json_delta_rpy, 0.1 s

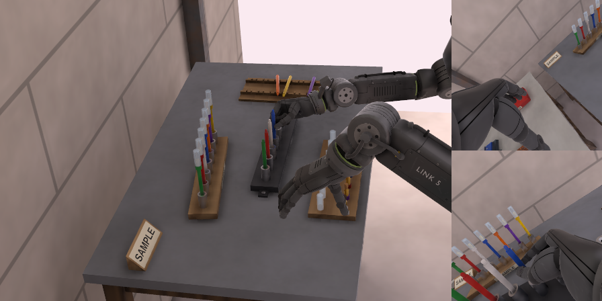R 551 -171 890, 42 87 -26, 90 -43 -2, 0, tips 13 30 104, 13 47 106, 5 38 56, -8 35 50, -18 34 45. L 363 437 1117, 0 0 -100, -100 0 0, 81, tips 13 10 103, 18 -89 104, 3 -90 105, -11 -90 102, -24 -88 86. Base. Camera 217 1435 1929, 23 -80 -56, -97 -22 -9

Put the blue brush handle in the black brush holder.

{}
